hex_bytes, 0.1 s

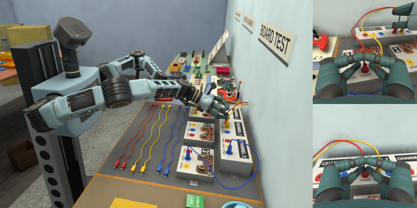R 295 428 814, 88 40 -26, -29 2 -96, 0, tips 19 -4 109, 19 8 109, -19 9 131, -19 -9 131. L 198 460 1002, 84 40 -37, -40 0 -92, 0, tips 19 4 109, 19 -8 109, -19 -17 131, -19 17 131. Base. Camera 539, -1 43 90, 100 1 0

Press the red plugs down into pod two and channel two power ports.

808803803800800800FFE8008008008008008008007DF7EF8008217F1800800800800800800FFD800800800800800800800800800800800800800800800
